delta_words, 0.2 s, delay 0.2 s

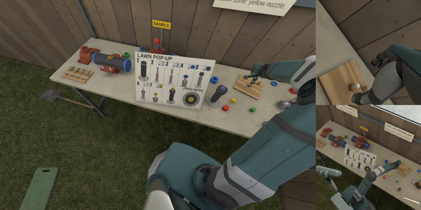R 579 530 483, 32 94 8, 29 -17 94, 42, tips 15 8 124, 15 85 125, 6 44 74. Base. Camera 658, 0 88 48, 100 0 0

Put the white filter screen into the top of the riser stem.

R right 50 down 28 away 22 tipnear 8 ccw 10 tipright 11t500500500i500500500m500500500 B500500500
